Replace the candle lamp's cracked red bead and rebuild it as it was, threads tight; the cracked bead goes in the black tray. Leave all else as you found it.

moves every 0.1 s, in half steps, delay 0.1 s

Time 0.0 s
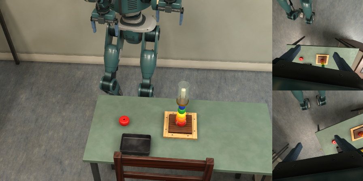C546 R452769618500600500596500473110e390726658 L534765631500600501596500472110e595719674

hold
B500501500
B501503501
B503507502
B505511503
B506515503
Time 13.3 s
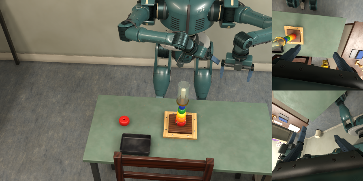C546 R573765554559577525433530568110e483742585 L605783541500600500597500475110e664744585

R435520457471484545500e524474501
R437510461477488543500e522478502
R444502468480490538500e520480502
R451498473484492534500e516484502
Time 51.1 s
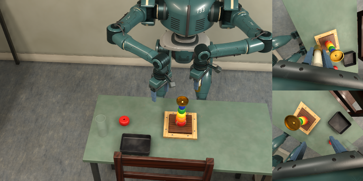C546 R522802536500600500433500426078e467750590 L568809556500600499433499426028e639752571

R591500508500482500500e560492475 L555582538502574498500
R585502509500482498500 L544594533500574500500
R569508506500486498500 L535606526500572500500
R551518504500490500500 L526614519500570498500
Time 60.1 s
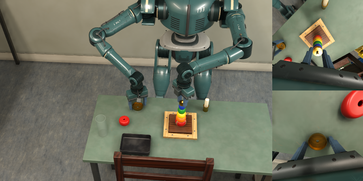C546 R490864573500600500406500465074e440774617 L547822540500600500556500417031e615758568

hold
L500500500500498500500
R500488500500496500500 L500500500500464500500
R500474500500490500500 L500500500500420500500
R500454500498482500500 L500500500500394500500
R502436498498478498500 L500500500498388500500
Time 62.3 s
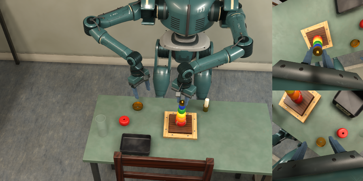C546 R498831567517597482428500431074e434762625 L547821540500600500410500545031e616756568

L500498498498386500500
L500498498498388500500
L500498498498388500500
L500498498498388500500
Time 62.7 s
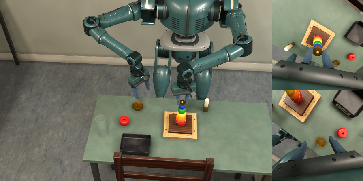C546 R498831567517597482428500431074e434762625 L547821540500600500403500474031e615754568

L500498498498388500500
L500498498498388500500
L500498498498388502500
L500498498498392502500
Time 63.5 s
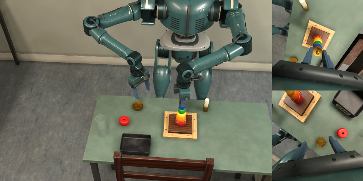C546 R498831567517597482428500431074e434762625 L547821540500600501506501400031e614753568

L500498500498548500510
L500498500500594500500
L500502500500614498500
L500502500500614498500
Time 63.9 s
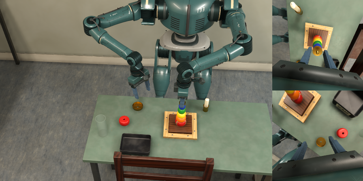C546 R498831567517597482428500431074e434762625 L547821540500600500473500404041e615753568

L500502502500614500500
L500500500500612500500
L500500500500612498500
L500500500500614498500
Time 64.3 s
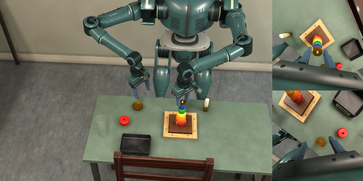C546 R498831567517597482428500431074e434762625 L547821540500600499407500464041e615755568

L500500500502616500500
L500500500502614500500
L500500500500614500500
L500500500500614498500
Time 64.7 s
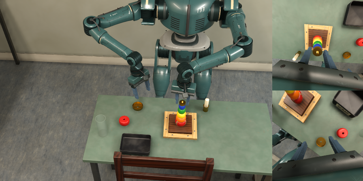C546 R498831567517597482428500431074e434762625 L547821540500600500407500536041e615756568

L500500500500614498500
L500500500502614500500
L500500500502614500500
L500500500500612500500
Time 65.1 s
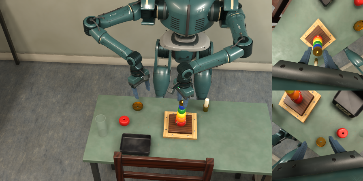C546 R498831567517597482428500431074e434762625 L547821540500600500474500597041e616757568

L500500500500612500500
L500500500500614500500
L500500500500614498500
L500500500500614498500
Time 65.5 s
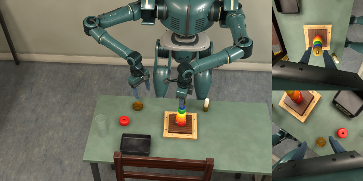C546 R498831567517597482428500431074e434762625 L547821540499600500545500589041e616758568

L500500500502614500500
L500500500502614500500e498496500
L502500500500612498500
L500500500500614498500
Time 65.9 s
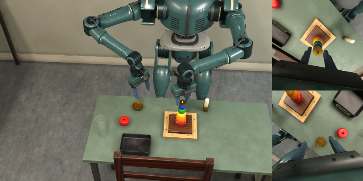C546 R498831567517597482428500431074e434762625 L547821540500600501596500527041e616758568

L500500500500614500500
L500500500502606500500
L500500500500568500500
hold
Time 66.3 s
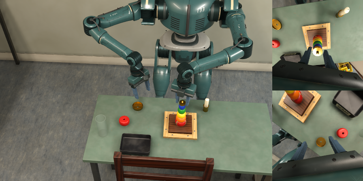C546 R498831567517597482428500431074e434762625 L547821540500600500585500448041e616758568

L500500500500504500500
hold
hold
L500500500500452500484
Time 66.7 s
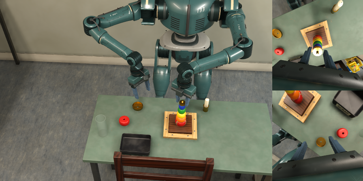C546 R498831567517597482428500431074e434762625 L547821540500600500579500439041e616758568

L500500500500406500500
L500500500500388500500
L500500500500388500500
L500500500498386500500
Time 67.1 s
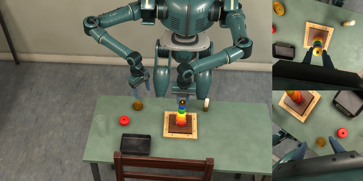C546 R498831567517597482428500431074e434762625 L547821540500600501600500508031e615758568

L500500500498386500500
L498500500500386502490
L498500500500386502500
L498500500498388502500e500488500
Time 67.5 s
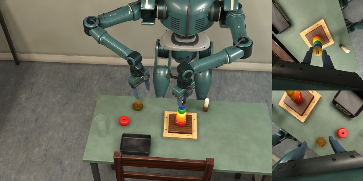C546 R498831567517597482428500431074e434762625 L547821540500600501561499580031e615758568

L498500500498388502500
L498500500498386500500
L498500500498386500500
L498500500498386500500
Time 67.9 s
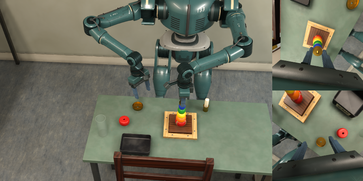C546 R498831567517597482428500431074e434762625 L547821540500600501482499598031e615756568

L498500500496386500500
L498500498496386500500
L500500498498386500500
L500500498498386500500
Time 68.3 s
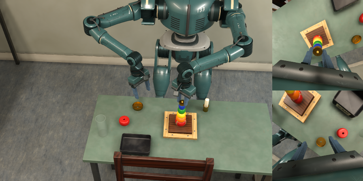C546 R498831567517597482428500431074e434762625 L547821540500600500421500561031e615756568

L500500498498386500500
R500500500 L498500498498386500500
L498500498498386500500
L498500498498386500500
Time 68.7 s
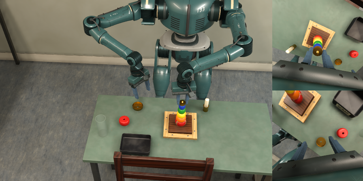C546 R498831567517597482428500431074e434762625 L547821540500600500404500473031e615755568

L500500498498386500500
L500500500498386502500
L500500500498386502500
L498500500498386502500
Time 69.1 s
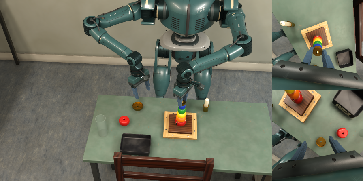C546 R498831567517597482428500431074e434762625 L547821540501600500446500416031e615754568

L498500500498392500500e494490501
L500500500498432500500
hold
L500500500498496500500
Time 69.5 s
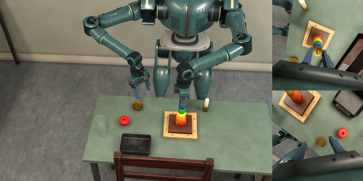C546 R498831567517597482428500431074e434762625 L547821540501600501505500400031e614753568

hold
hold
L500500500500546500510
L500500500500594500500
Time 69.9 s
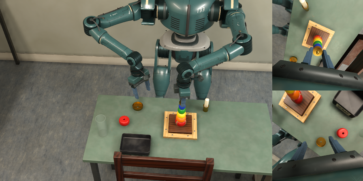C546 R498831567517597482428500431074e434762625 L547821540500600500493500400031e615753568

L500500500500612500500
L500500500500614498500
L500500500500614498500
L500500500500614500500
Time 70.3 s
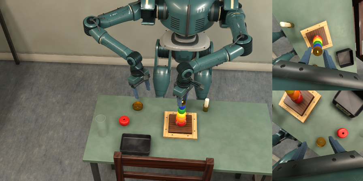C546 R498831567517597482428500431074e434762625 L547821540501600500422500438041e615754568

L500500500500612500500
L500500500500614500500
L500500500502614498500
L500500498502614498500
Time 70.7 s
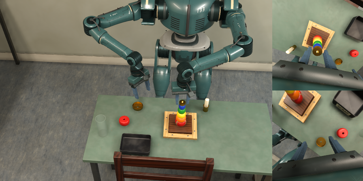C546 R498831567517597482428500431074e434762625 L547821540500600500400500506041e616755568

L500500498500614500500
L500500500500614500500
L500500500500614500500
L500500500500614500500
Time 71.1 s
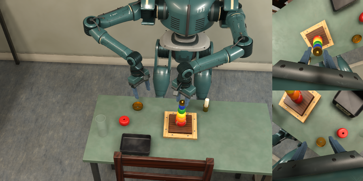C546 R498831567517597482428500431074e434762625 L547821540500600500437500578041e616756568

L500502500500614498500
L500502500502614498500
L500500500502614498500
L500498500500612500500
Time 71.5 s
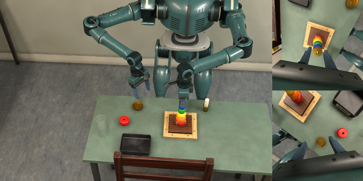C546 R498831567517597482428500431074e434762625 L546821540500600500526500597041e615757568

L500500500500612500500
L500500500502614500500
L500500500502614498500
L500500500500614500500
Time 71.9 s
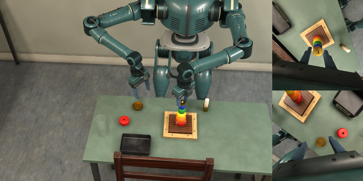C546 R498831567517597482428500431074e434762625 L547821540500600501589500546041e615758568

L500500500500614500500
L502500500500614500500
L500500500502614498500
L500500500502604498500
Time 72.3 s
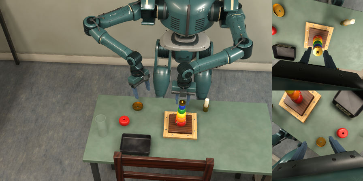C546 R498831567517597482428500431074e434762625 L547821540500600500597500474041e616759568

L500500500500566500500
L500500500500526500500
hold
hold
